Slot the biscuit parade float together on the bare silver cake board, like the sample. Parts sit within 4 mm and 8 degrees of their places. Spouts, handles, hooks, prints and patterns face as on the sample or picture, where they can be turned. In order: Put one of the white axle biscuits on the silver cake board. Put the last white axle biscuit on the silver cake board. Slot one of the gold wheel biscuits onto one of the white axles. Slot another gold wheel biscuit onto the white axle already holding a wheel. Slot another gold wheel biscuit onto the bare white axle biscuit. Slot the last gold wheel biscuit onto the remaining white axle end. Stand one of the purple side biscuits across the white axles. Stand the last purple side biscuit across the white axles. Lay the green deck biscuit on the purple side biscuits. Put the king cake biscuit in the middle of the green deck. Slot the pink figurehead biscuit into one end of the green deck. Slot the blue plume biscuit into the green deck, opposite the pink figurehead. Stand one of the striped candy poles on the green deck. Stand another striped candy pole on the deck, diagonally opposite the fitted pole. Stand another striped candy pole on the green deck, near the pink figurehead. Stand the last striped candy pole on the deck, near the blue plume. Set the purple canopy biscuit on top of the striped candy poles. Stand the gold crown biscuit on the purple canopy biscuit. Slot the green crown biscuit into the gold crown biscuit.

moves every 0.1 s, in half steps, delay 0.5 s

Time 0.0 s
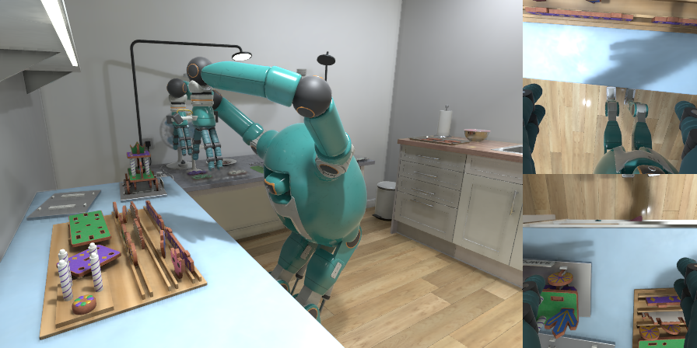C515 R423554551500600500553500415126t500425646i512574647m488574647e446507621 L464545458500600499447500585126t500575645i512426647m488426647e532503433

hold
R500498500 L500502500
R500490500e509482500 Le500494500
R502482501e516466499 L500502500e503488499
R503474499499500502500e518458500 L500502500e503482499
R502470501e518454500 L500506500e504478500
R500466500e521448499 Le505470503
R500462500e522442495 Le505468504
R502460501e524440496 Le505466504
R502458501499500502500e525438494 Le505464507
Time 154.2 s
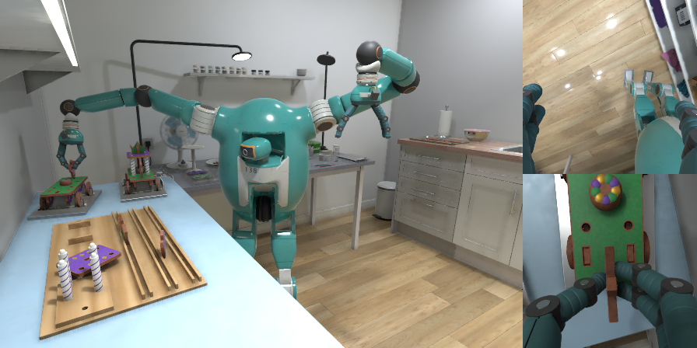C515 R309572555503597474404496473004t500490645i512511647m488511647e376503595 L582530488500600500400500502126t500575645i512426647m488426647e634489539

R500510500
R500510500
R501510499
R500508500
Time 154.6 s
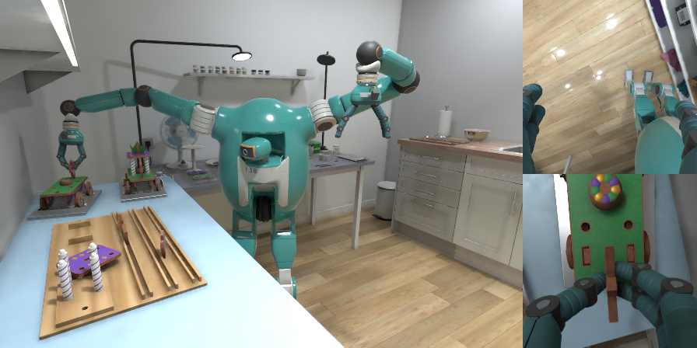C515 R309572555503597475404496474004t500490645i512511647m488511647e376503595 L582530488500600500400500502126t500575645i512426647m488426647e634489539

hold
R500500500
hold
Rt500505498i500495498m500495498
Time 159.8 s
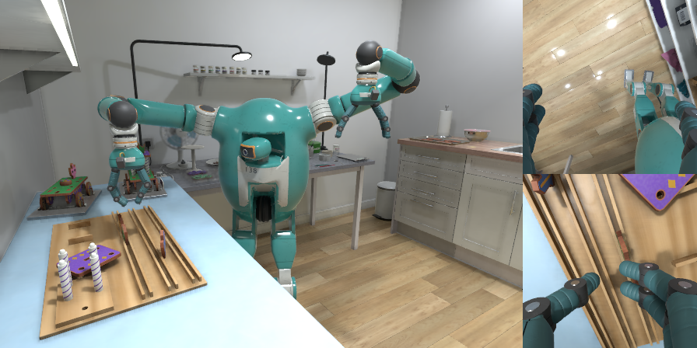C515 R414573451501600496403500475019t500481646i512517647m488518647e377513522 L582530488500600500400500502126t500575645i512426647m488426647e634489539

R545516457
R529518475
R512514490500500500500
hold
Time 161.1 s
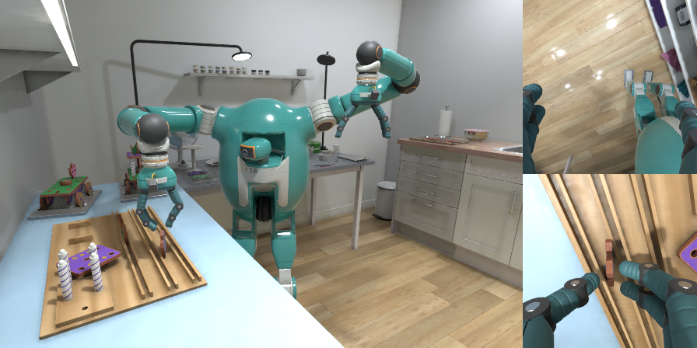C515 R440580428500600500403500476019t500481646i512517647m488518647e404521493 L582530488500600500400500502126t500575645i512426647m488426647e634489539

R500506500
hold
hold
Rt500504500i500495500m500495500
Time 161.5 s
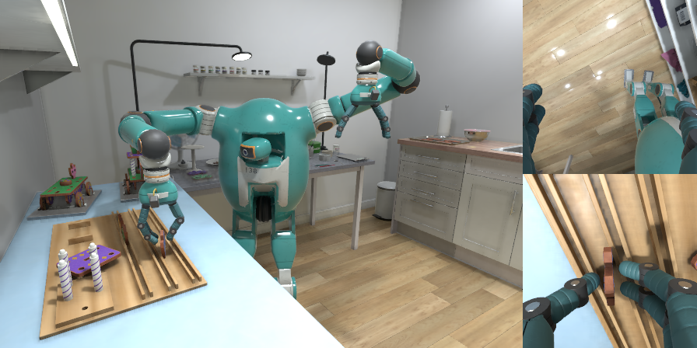C515 R440590427500600500403500476019t500481646i512517647m488518647e404527492 L582530488500600500400500502126t500575645i512426647m488426647e634489539

Rt500505500
Rt500505500i500495500m500494500
Rt500505500i500494500m500494500
Rt500505500i500495500m500494500
Rt500505500i500494500m500494500
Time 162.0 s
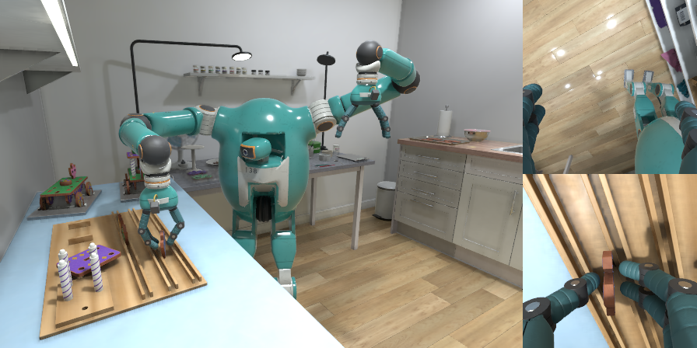C515 R440592428500600500403500476019t500481646i512517647m488518647e404527492 L582530488500600500400500502126t500575645i512426647m488426647e634489539

Rt500501499i500498499m500498499
Rt500505498i500496498m500496498
Rt500508496i500494497m500494497
hold
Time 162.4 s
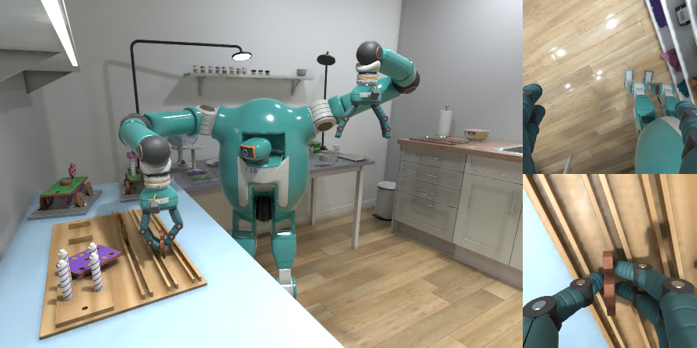C515 R440592428500600500403500476007t500487646i512511647m488511647e404527492 L582530488500600500400500502126t500575645i512426647m488426647e634489539

Rt500509496
hold
Rt500508497
Rm500493497
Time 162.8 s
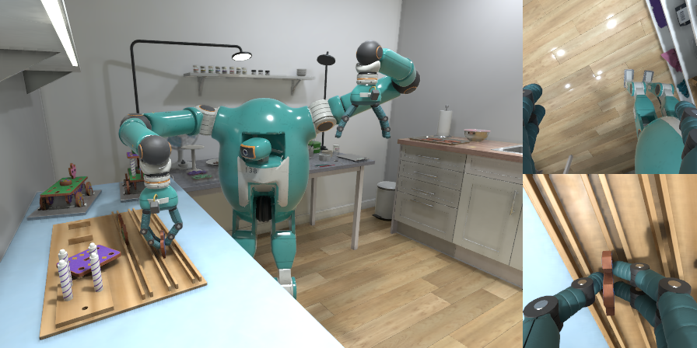C515 R440592428500600500403500476005t500488646i512509647m488510647e404527492 L582530488500600500400500502126t500575645i512426647m488426647e634489539

hold
R500496500
R499480501
R493462504
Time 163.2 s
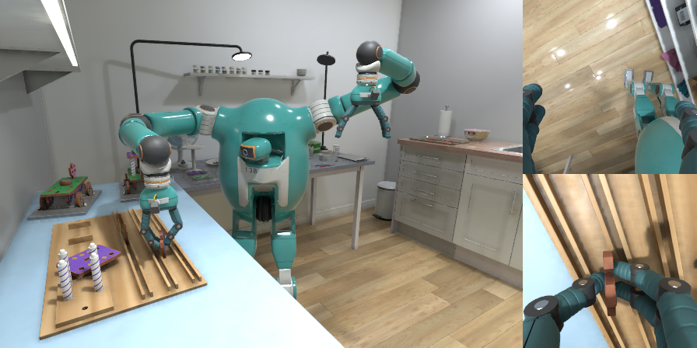C515 R440592428500600500403500476003t500489645i512509647m488509647e404527492 L582530488500600500400500502126t500575645i512426647m488426647e634489539

R471454519e471468522
R447456536
R427460549499500501500
R417468557
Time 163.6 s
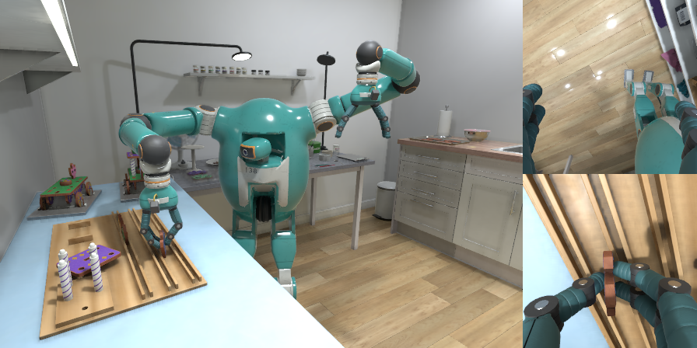C515 R440591428500600500403500476003t500489645i512509647m488509647e404527492 L582530488500600500400500502126t500575645i512426647m488426647e634489539

R413468558501498501500
R414472560
R413476558
R412484560
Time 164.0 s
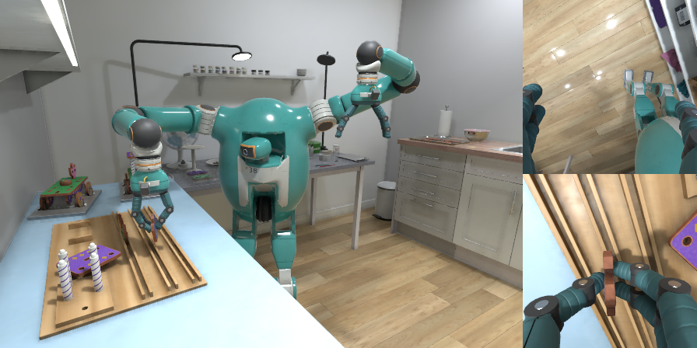C515 R432582433500600500403500476003t500489645i512509647m488509647e397521497 L582530488500600500400500502126t500575645i512426647m488426647e634489539

R410490561
R412494560500500503500
R410494561
R410494561
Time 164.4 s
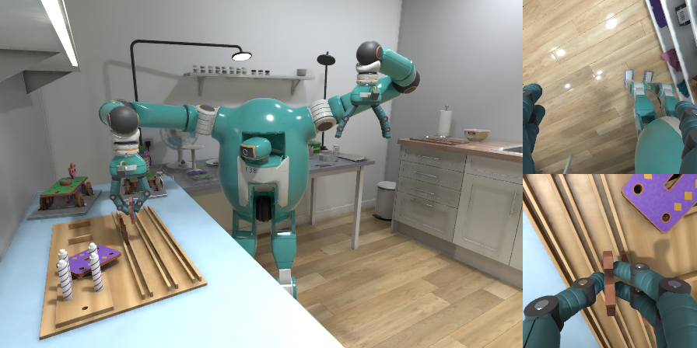C515 R413575446499600499403499475003t500489645i512509647m488509647e383517512 L582530488500600500400500502126t500575645i512426647m488426647e634489539

R412494560501498501500
R410494561
R410494561
R410494561
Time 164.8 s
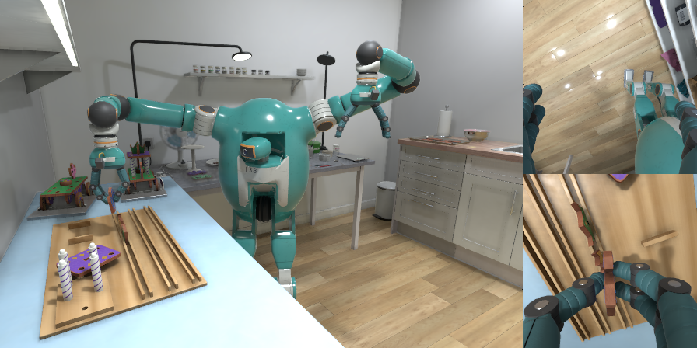C515 R393573460498600499403498475003t500489645i512509647m488509647e373512529 L582530488500600500400500502126t500575645i512426647m488426647e634489539

R410494561500500503500
R410494561
R412494560
R412494560
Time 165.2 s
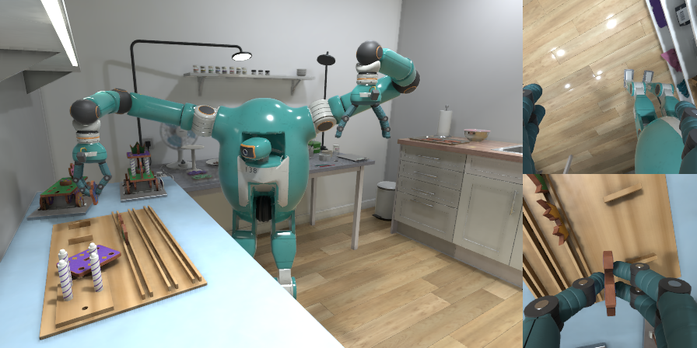C515 R373572473497600500403497475003t500489645i512509647m488509647e369507545 L582530488500600500400500502126t500575645i512426647m488426647e634489539

R410496561500498503500
R412496560e502496527
R414496560
R424500552
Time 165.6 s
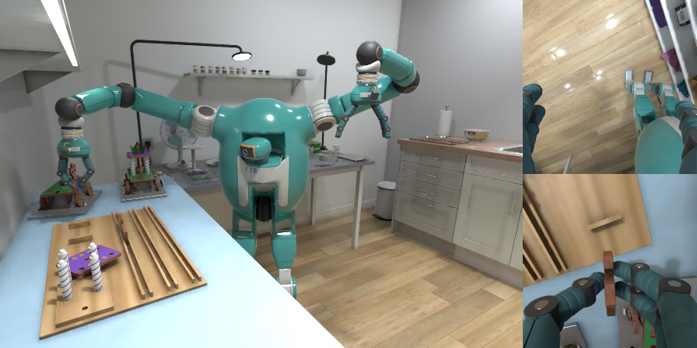C515 R351570488496600499403496474003t500489645i512509647m488509647e369501560 L582530488500600500400500502126t500575645i512426647m488426647e634489539

R445510539
R470516521
R486512509
hold
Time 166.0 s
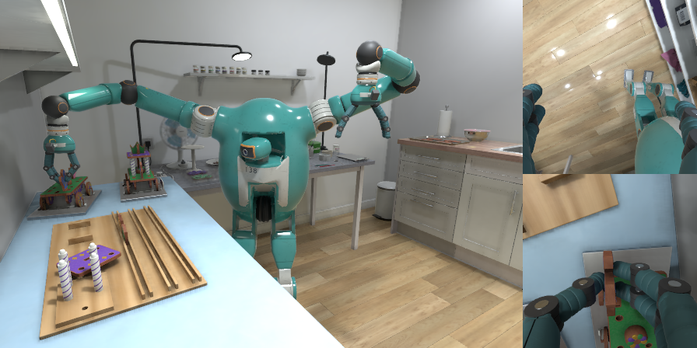C515 R334569500495600499404495474003t500489645i512509647m488509647e370499565 L582531488500600500400500502126t500575645i512426647m488426647e634489539

hold
hold
R499506499500498500500
R499512499499498499500
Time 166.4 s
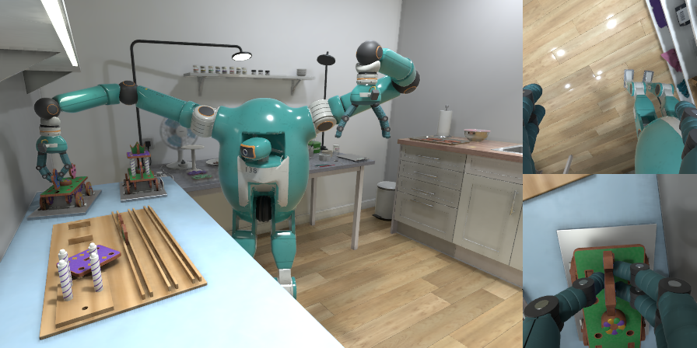C515 R323571507495600499404495474003t500489645i512509647m488509647e370500566 L582530488500600500400500502126t500575645i512426647m488426647e634489539

R500512500
R500510500
R500512500
R500512500
R500508500
hold
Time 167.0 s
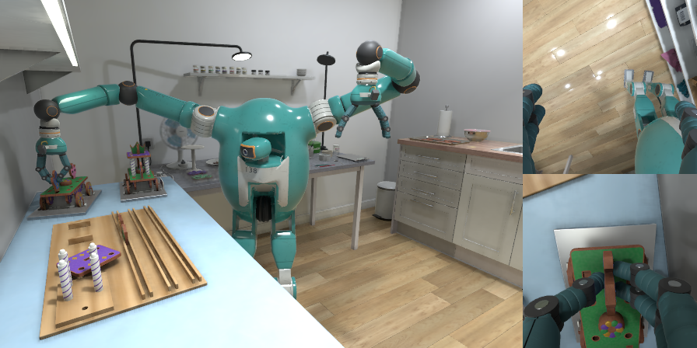C515 R323573507496600499404495473003t500489645i512509647m488509647e370500566 L582530488500600500400500502126t500575645i512426647m488426647e634489539

hold
Rt500504499i500497499m500497499
Rt500501500i500499500m500499500
Rt500498500i500502500m500502500
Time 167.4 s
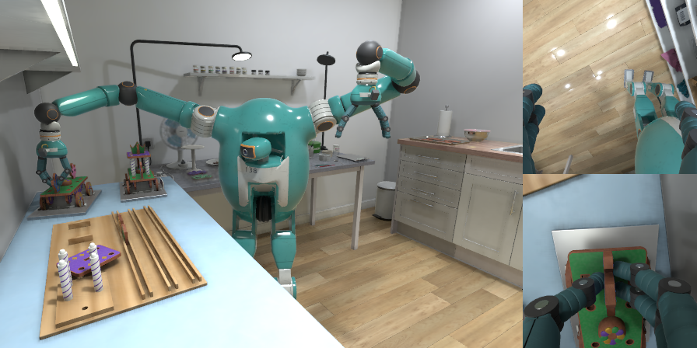C515 R323575507496600498404495473003t500489645i512509647m488509647e369500566 L582530488500600500400500502126t500575645i512426647m488426647e634489539

Rt500497500i500503500m500503500
Rt500496500i500504500m500504500
Rt500492500i500508500m500508500
Ri500509500m500509500
Ri500507500
Rm500504500
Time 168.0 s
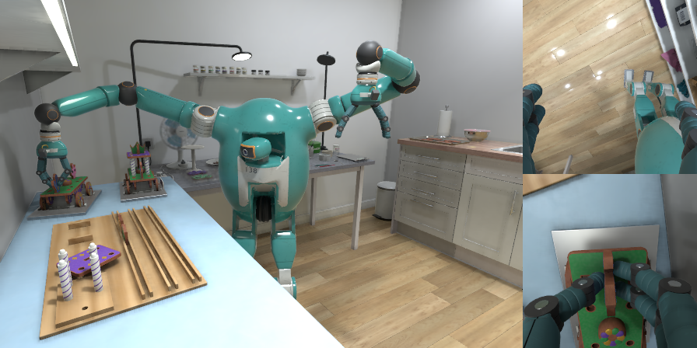C515 R323576507496600498404495473005t500488646i512510647m488510647e369500566 L582530488500600500400500502126t500575645i512426647m488426647e634489539

hold
R500490500
R500470500
R500452500
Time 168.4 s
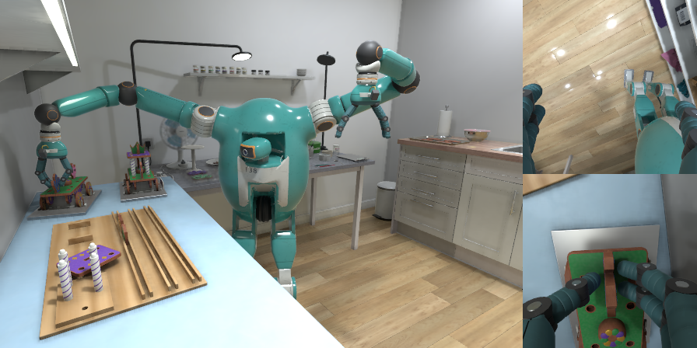C515 R323576507496600498404495473019t500481646i512517647m488517647e369500565 L582530488500600500400500502126t500575645i512426647m488426647e634489539

R500440500
R513442495
R539456487
R564486481
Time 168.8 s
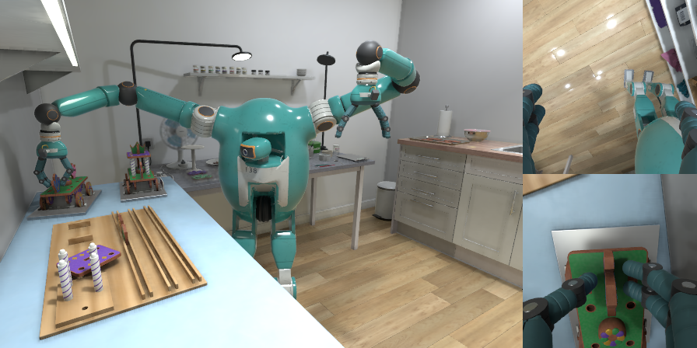C515 R323575507496600499404495473025t500479646i512521647m488521647e369500566 L582530488500600500400500502126t500575645i512426647m488426647e634489539

R578520477
R580546476
R573560478
R560558482
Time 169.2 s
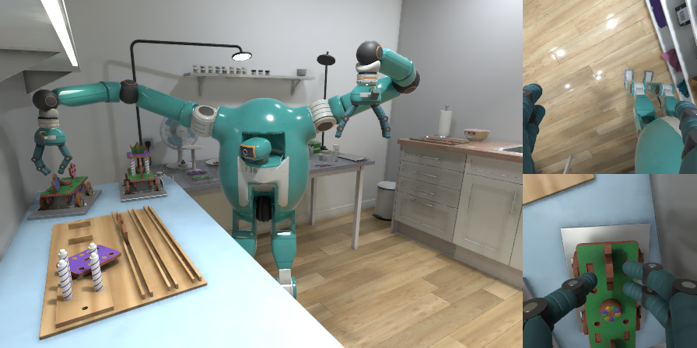C515 R324563507496600498404495473025t500479646i512521647m488521647e370499568 L582530488500600500400500502126t500575645i512426647m488426647e634489539

R542544487
R525526493
R511510497
hold
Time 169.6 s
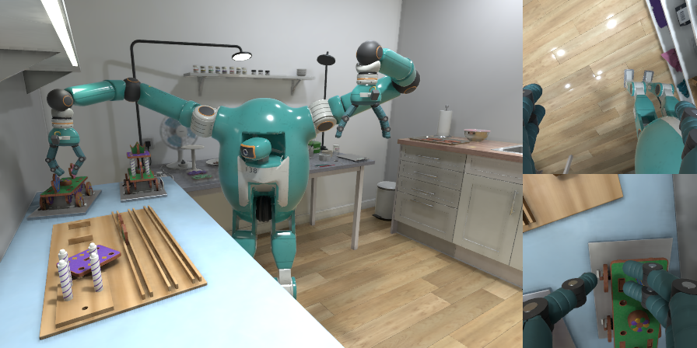C515 R339566502495600499404495473025t500479646i512521647m488521647e371497571 L582530488500600500400500502126t500575645i512426647m488426647e634489539

hold
hold
hold
B503502505
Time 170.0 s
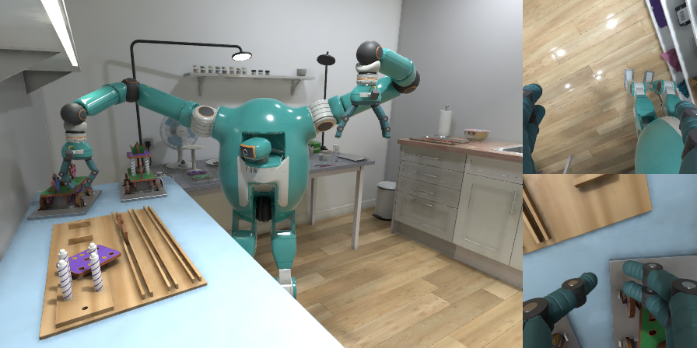C515 R349576499495600499404495473025t500479646i512521647m488521647e371497569 L582530488500600500400500502126t500575645i512426647m488426647e634489539

B512509518
B523518534
B531525548
B535529554
B534528552
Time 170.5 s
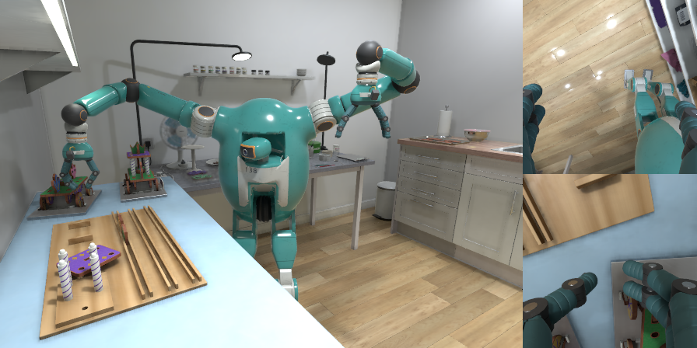C515 R350576499496600499404495473025t500479646i512521647m488521647e371497569 L582530488500600500400500502126t500575645i512426647m488426647e634489539

B528522542
B518514527
B508506513
B510503515
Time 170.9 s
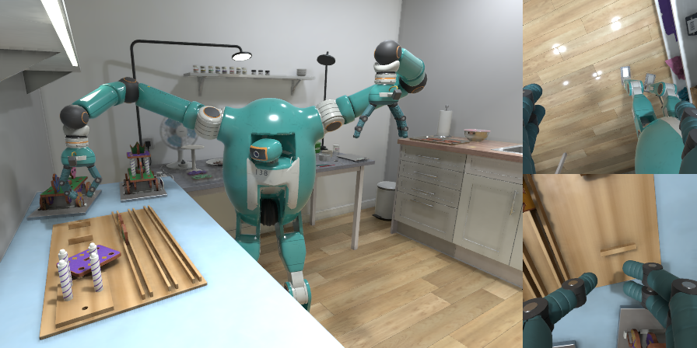C515 R367576471496600498408496462025t500479646i512521647m488521647e378497548 L599531487500600500400500491126t500575645i512426647m488426647e643489543

B521505528
B530508540
B530509539
B521506526
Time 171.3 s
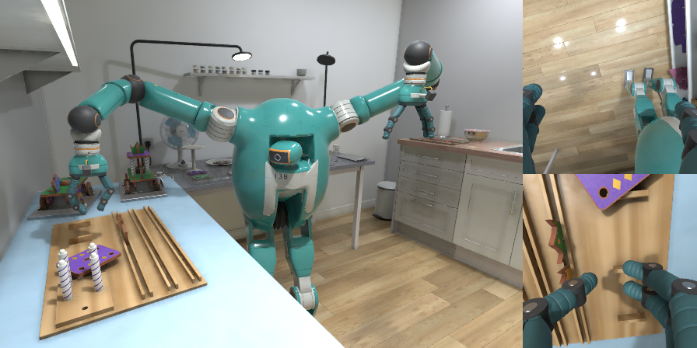C515 R388575445496600498412495452025t500479646i512521647m488521647e392497519 L617531486500600500402500480126t500575645i512426647m488426647e655489549

hold
hold
hold
hold
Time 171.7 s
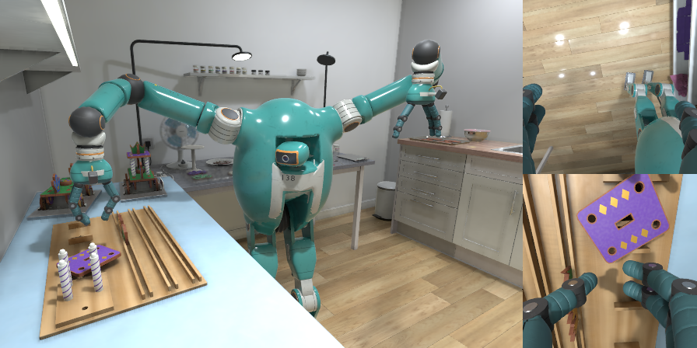C515 R402576424496600498417496444025t500479646i512521647m488521647e399497502 L626531487500600500404500471126t500575645i512426647m488426647e659489552

hold
hold
hold
hold
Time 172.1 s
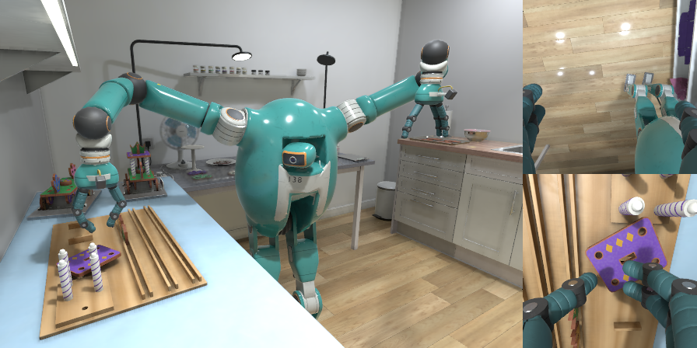C515 R407575419496600497419495442025t500479646i512521647m488521647e404497491 L629530488500600499405500468126t500575645i512426647m488426647e661489553

hold
hold
R496496484500502500500
R489490465501506497500
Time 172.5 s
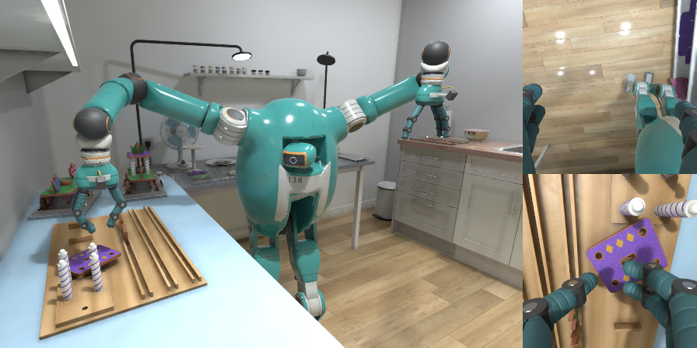C515 R408576418496600497419496442025t500479646i512521647m488521647e404497491 L630531487500600500405500468126t500575645i512426647m488426647e661489553

R482484442503508496500
R477480424503510496500
R476486418503512496500
R475496421502512499500
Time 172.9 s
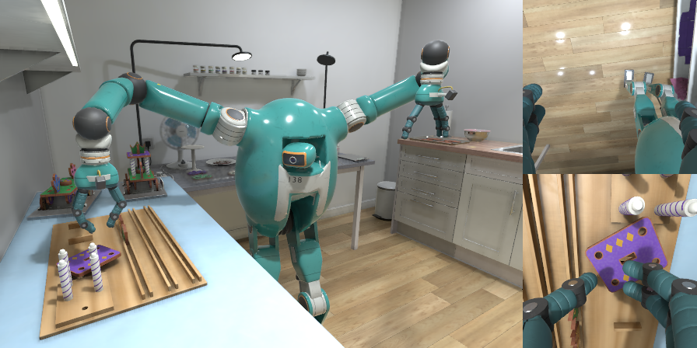C515 R407576418496600497419495442025t500479646i512521647m488521647e404497491 L630531487500600500405500468126t500575645i512426647m488426647e661489553

R483506444500508500500
R490508467500504500500
R495506487500502500500
R498502496
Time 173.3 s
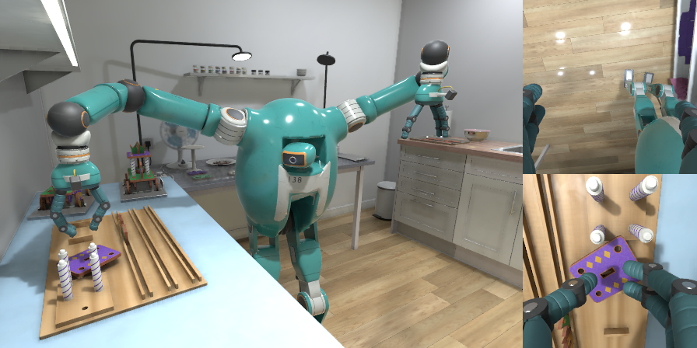C515 R403572404499600499415499447025t500479646i512521647m488521647e405503481 L630530487500600500405500468126t500575645i512426647m488426647e661489553

hold
hold
R501512502
R501524502
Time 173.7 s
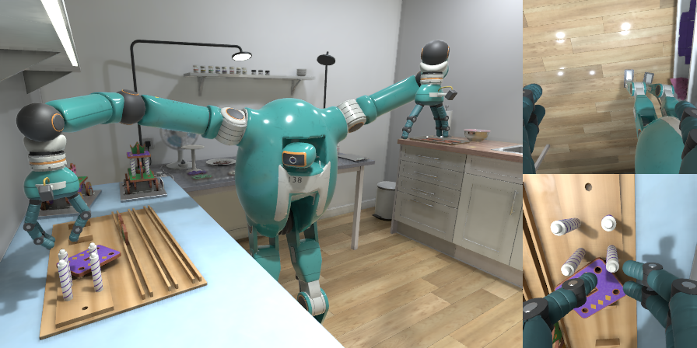C515 R400573393500600500412501452025t500479646i512521647m488521647e410510467 L630530487500600500405500468126t500575645i512426647m488426647e661489553

R500532500
R500532500
R500528500
R500524500
R502514499
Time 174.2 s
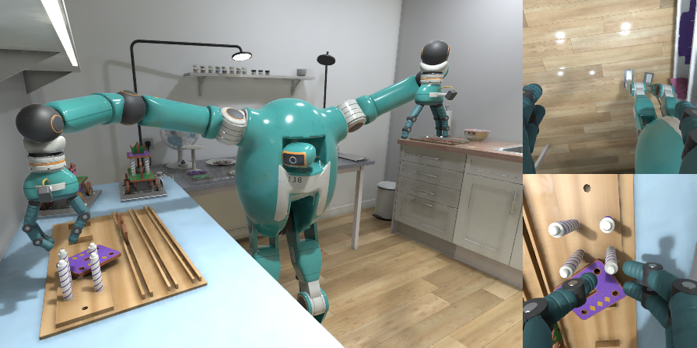C515 R400574393500600500412500452025t500479646i512521647m488521647e410511467 L630530487500600500405500468126t500575645i512426647m488426647e661489553

hold
hold
Rt500505500i500495500m500495500
Rt500506500i500494500m500494500
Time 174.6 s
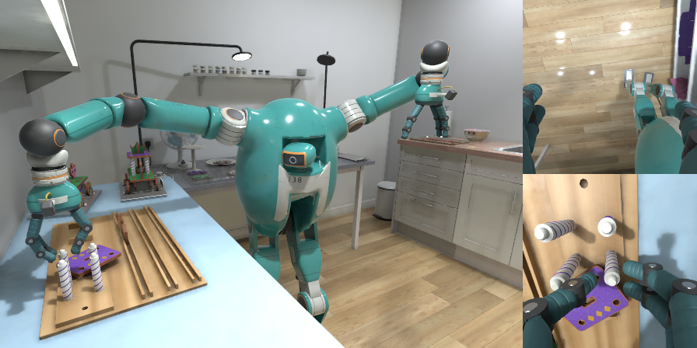C515 R400581393500600500412500452025t500479646i512521647m488521647e410512466 L630530487500600500405500468126t500575645i512426647m488426647e661489553

Ri500494500
Rt500506500i500494500m500494500
Rt500506500i500494500m500494500
Rt500506500i500494500m500494500
Rt500501499i500496499m500494499
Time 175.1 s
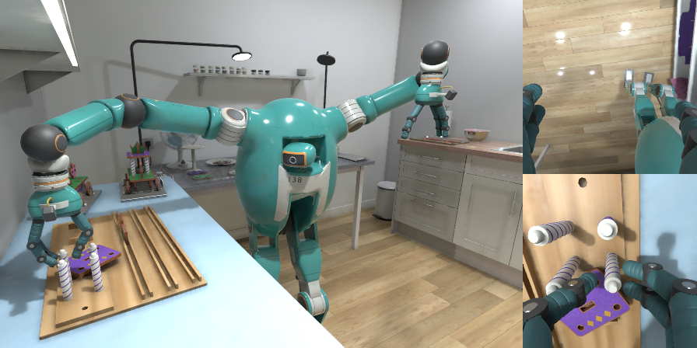C515 R400582393500600500412500452023t500479646i512520647m488520647e410513466 L630530487500600500405500468126t500575645i512426647m488426647e661489553

Rt500503499m500497499
R500502500t500506497i500495498m500496498
Ri500496498m500498498
Rt500507497m500497498
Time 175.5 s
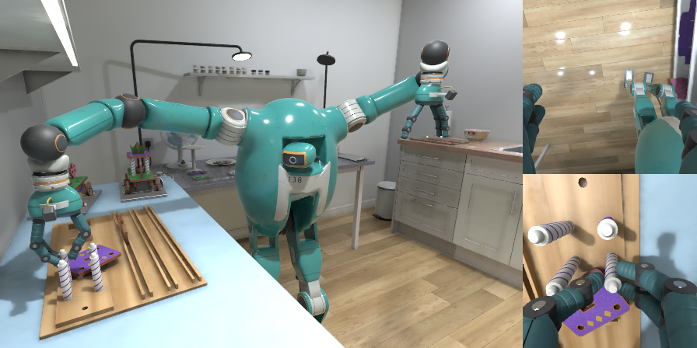C515 R400582393500600500412500452009t500487646i512513647m488513647e410513466 L630530487500600500405500468126t500575645i512426647m488426647e661489553

Rt500506498
hold
hold
R500482500
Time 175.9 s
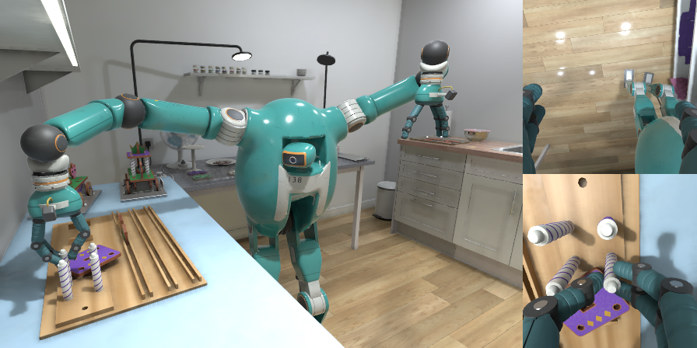C515 R400582393500600500412500452007t500487646i512511647m488511647e410513466 L630530487500600500405500468126t500575645i512426647m488426647e661489553

R501464502
R503450510
R506450524
R515466555
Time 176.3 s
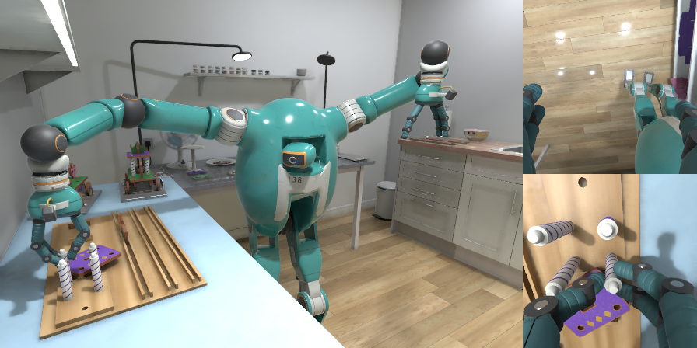C515 R400583393500600500412500452006t500488646i512512647m488511647e410513466 L630530487500600500405500468126t500575645i512426647m488426647e661489553

R525486584
R526496595
R524500587
R520502566
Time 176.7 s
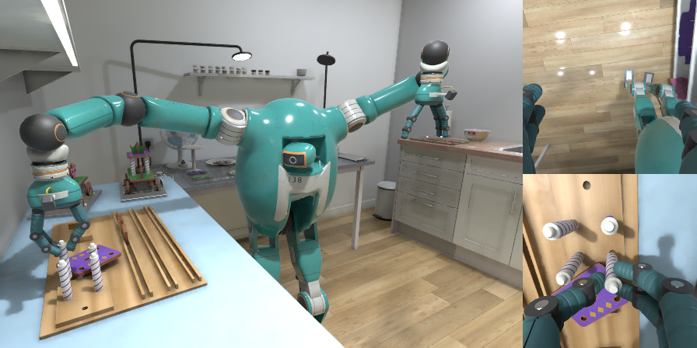C515 R401576394500600500412500452006t500488646i512512647m488511647e409511468 L630530487500600500405500468126t500575645i512426647m488426647e661489553

R513502543e495486539
R506500520
hold
hold
